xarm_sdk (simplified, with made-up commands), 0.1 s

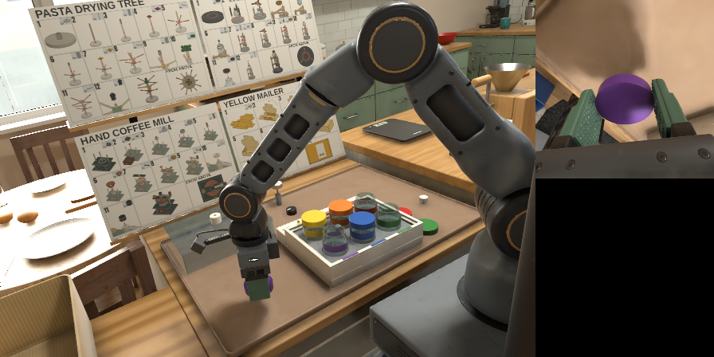R 346 325 72, 0 1 -100, 93 -37 -1, 56. Base. Camera -220 528 552, 83 -38 -41, -46 -88 -13
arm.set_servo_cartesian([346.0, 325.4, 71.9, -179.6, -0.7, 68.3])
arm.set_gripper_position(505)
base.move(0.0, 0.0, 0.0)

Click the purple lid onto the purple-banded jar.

arm.set_servo_cartesian([349.9, 279.6, 91.8, -179.9, -0.3, 62.8])
arm.set_gripper_position(420)
